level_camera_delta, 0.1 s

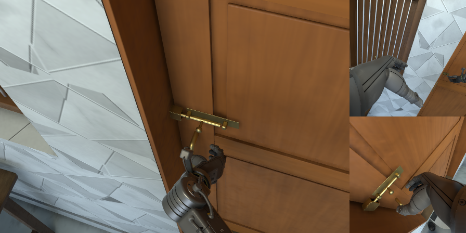R -32 1013 434, -35 54 76, 91 38 15, 50, tips 13 8 104, 18 70 106, 3 71 105, -10 71 102, -23 73 92. L -635 840 187, 86 48 19, 12 17 -98, 81, tips 13 10 103, 18 -89 104, 3 -89 105, -11 -90 102, -24 -88 86. Camera 2376, -8 89 46, 100 9 0

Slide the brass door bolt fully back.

R500504507500501502500t500500500i500500500m500500500r500500500l500500500 L500500500500500500500
